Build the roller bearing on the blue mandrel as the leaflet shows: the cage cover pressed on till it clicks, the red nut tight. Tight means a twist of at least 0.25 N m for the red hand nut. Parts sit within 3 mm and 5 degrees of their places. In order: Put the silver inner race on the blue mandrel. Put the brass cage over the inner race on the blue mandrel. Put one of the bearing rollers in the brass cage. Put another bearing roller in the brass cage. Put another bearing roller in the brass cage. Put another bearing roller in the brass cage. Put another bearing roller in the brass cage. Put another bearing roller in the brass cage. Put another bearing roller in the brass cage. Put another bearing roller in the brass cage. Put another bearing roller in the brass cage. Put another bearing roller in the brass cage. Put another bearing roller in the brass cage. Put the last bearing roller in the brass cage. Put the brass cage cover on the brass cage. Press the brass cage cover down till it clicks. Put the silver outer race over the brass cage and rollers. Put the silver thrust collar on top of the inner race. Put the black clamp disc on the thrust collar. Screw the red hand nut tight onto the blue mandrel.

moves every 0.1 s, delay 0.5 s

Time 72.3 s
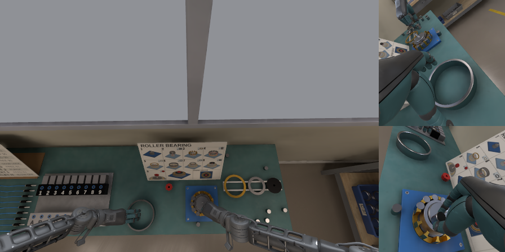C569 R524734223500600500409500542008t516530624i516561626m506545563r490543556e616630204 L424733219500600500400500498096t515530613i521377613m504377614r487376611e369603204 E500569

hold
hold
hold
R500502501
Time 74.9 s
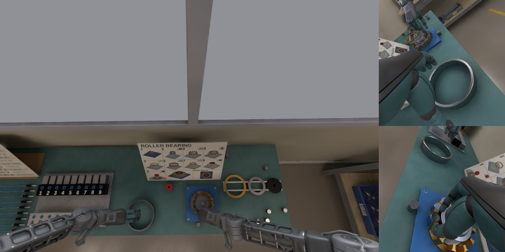C569 R527741221500600500406500534023t516521625i515573625m506544567r490542559e616630204 L424733219500600500400500498096t515530613i521377613m504377614r487376611e369603204 E500569

R568504491501511500500
R566504492500511500500e494485463
R565506494500511499500e493490472
R559508494500511499500e492496480
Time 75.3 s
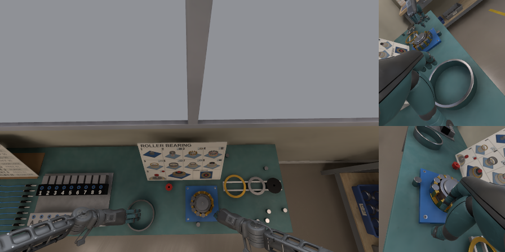C569 R552741218500600499412500547024t515520624i515573625m506544573r490540565e624620186 L424733219500600500400500498096t515530613i521377613m504377614r487376611e369603204 E500569

R543511495501510499500e490503488
R525511498501508500500e489507493
R509508500501505500500
hold
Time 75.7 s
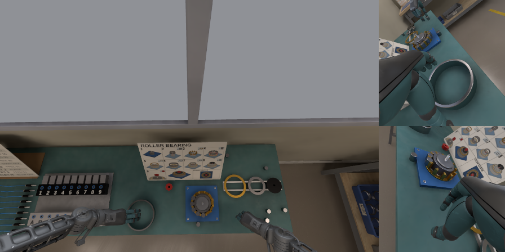C569 R579743215499600499420500559024t515520624i515573625m506544574r490540566e622614172 L424733219500600500400500498096t515530613i521377613m504377614r487376611e369603204 E500569

hold
hold
R499505500t500505500i500495500
R499510500
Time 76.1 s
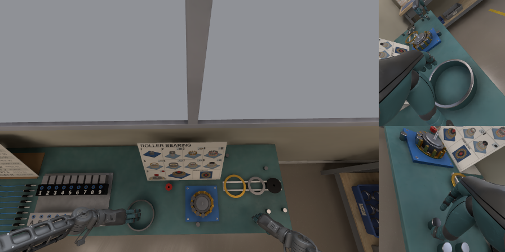C569 R594747213500600500428500569024t515520624i515573625m506544574r490540566e619616168 L424733219500600500400500498096t515530613i521377613m504377614r487376611e369603204 E500569

R499512501t500505500
R499509501t500505500i500495500
R500505500t500504500
Rt500504500i500495500
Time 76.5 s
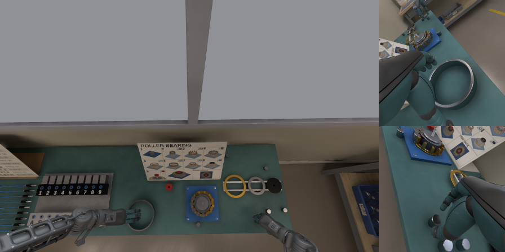C569 R594748213500600500428500570022t515521624i515572625m506544574r490540566e618616168 L424733219500600500400500498096t515530613i521377613m504377614r487376611e369603204 E500569

Rt500505500i500495500
Ri500495500
Rt500502499i500497499
Rt500509497i501491497m500500499r500501498
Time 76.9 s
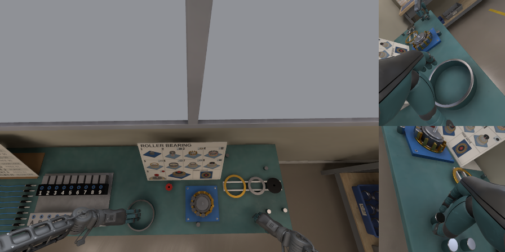C569 R594751213500600500428500570013t515528625i515566625m506544574r490540566e616619169 L424733219500600500400500498096t515530613i521377613m504377614r487376611e369603204 E500569

Rt501515495i502486495m500500497r500500497
R500498500t502518494i503484494
R500488500m500500497r500500497
R500474500499500499500i503484494m500500497r500500497
R497455501496500496500t501516495m500500497
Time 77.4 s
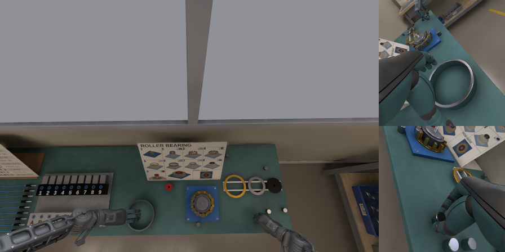C569 R594751213500600500428500570010t515529625i515563626m506544574r490540566e616619169 L424733219500600500400500498096t515530613i521377613m504377614r487376611e369603204 E500569

R491442504493499492500m500500497r500501497
R479438506492493491500
R469442507492487492500m500500497r500501497
R461453507494483493500e532471568
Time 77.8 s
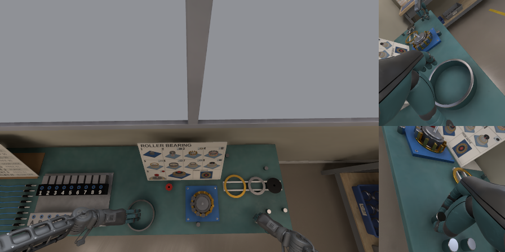C569 R594749213500600500428500570007t515531624i516562625m507544570r490540562e619615168 L424733219500600500400500498096t515530613i521377613m504377614r487376611e369603204 E500569

R458465507496481493500t502516495m500500497r500501498e514490545
R450476505496479495500e500511524
R440486507497476497500
R433494510499474498500m500501499r500501499
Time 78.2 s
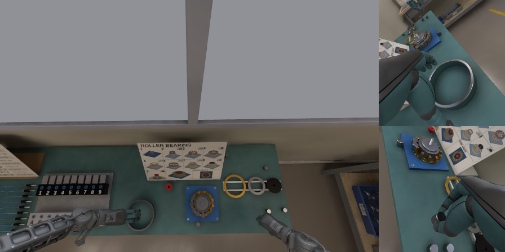C569 R589726214511599492425513565008t515531624i516562625m507544567r490541559e639595183 L424733219500600500400500498096t515530613i521377613m504377614r487376611e369603204 E500569

R430501510500473501500
R432509510500473503500
R438522510501474506500
R447536508500474508500
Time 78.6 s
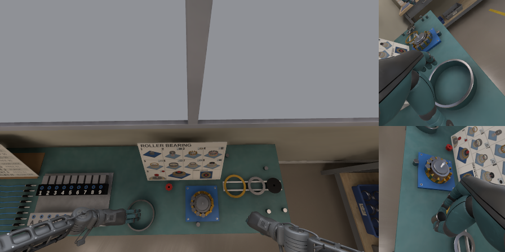C569 R571713216522597490412524542008t515531624i516562625m507544564r490542556e641597196 L424733219500600500400500498096t515530613i521377613m504377614r487376611e369603204 E500569

R462548505499474510500
R477550505498475512500
R491542504497479513500
R500528504497484512500e487505531
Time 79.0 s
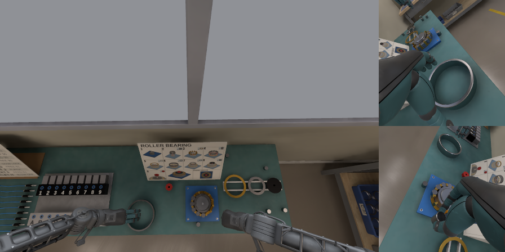C569 R544715220523597498403523507008t515531624i516562625m507545563r490543556e628618202 L424733219500600500400500498096t515530613i521377613m504377614r487376611e369603204 E500569

R503514503499491507500
hold
hold
hold
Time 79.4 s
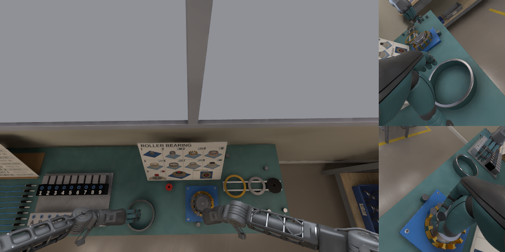C569 R529733222509600502404509472008t515531624i516562625m507545563r490543556e616629217 L424733219500600500400500498096t515530613i521377613m504377614r487376611e369603204 E500569

R501502499
R501504498
R500505498
R500505500
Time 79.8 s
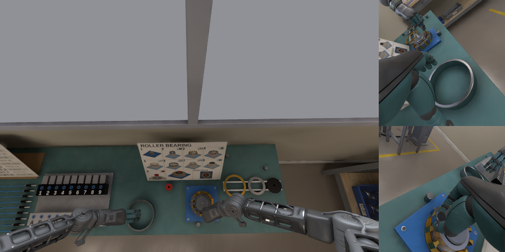C569 R529738223500600500408500461008t515531624i516562625m507545563r490543556e614630221 L424733219500600500400500498096t515530613i521377613m504377614r487376611e369603204 E500569

R499506501
R498506501
R498505500
R500504500
